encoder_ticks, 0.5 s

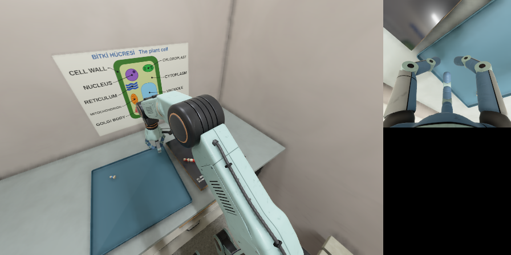R joints -6 36 70 -2 64 -107, 576 59 87, -2 -1 -100, -41 91 0, 32, tips 0 -24 146, 21 12 146, -21 12 146. Torso joints 165. Base. Camera 52 165 646, 65 -41 -64, -53 -85 0
1979,2452,2849,2025,2781,828,32,0,-24,146,21,12,146,-21,12,146,165,0,0,2048

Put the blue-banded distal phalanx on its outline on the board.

1832,2509,2757,2001,2814,795,33,0,-24,146,21,12,146,-21,12,147,165,0,0,2048
